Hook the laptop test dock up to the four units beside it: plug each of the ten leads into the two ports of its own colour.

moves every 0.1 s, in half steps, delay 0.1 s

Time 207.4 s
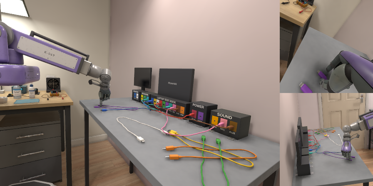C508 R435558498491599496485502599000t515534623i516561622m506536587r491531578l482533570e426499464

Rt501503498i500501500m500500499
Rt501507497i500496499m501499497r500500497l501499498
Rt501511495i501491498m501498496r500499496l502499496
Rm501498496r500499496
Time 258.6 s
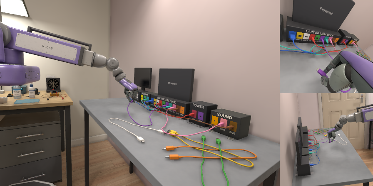C508 R489541460501599517596504472000t515541621i516564622m507532570r492529564l483531557e437486450

R520496475501540498500
R523498474500542500500
R526498474498542499500
R529498473498542499500
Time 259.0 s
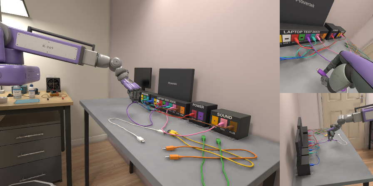C508 R494541455506598516584504446000t515541621i516564622m507532570r492529564l483531557e440486453

R530498474500540500500
R530500474500540500500
R529500473500538500500
R526500476498532499500
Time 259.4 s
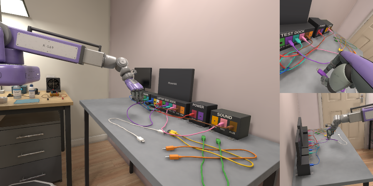C508 R500541450511598514566504425000t515541621i516564622m507532570r492529564l483531557e448487455

R522500480498524499500
R516498486500518500500
R507498493500510500500
hold
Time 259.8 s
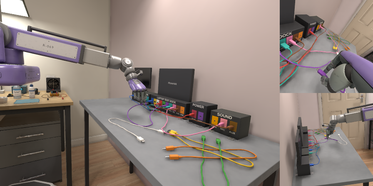C508 R504541447513598512552503415000t515541621i516564622m507532570r492529564l483531557e456487456

hold
R498498499500500500500
hold
B502497500
B507489500
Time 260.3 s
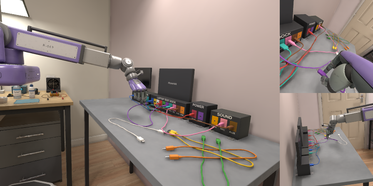C508 R504541446513598511552503415000t515541621i516564622m507532570r492529564l483531557e456487456

B515478500
B522467500
B528459500
B532453500
